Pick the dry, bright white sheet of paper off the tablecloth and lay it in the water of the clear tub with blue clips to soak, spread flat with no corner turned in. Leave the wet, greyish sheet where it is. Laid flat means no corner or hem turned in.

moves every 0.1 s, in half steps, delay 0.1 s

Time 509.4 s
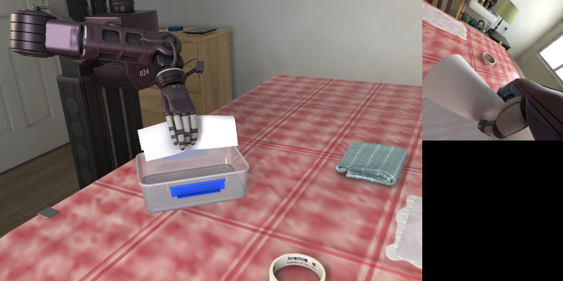C523 R484579448501600500530500405019t516523605i518555605m503555605r489579602l477578591e412520454

hold
R501500501
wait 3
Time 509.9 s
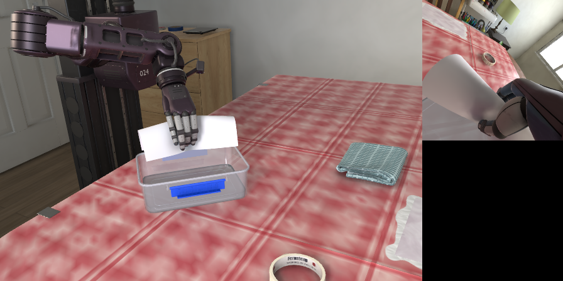C523 R485579448500600500530500405019t516523605i518555605m503555605r489579602l477578591e413520454

R501510501
R501524501
R501540501
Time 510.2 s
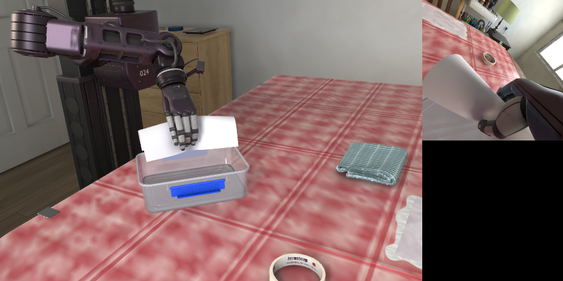C523 R485580448500600500530500405019t516523605i518555605m503555605r489579602l477578591e413521454

R501550501
R500558503
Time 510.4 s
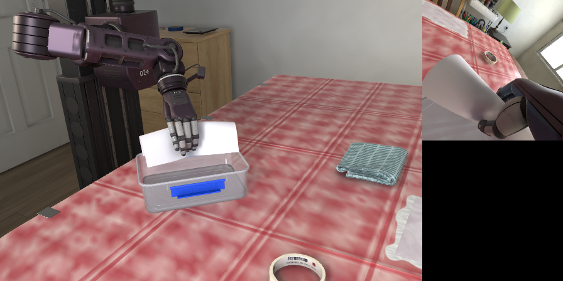C523 R485585448500600500530500405019t516523605i518555605m503555605r489579602l477578591e414523453

R500560503
R500560503e520518497
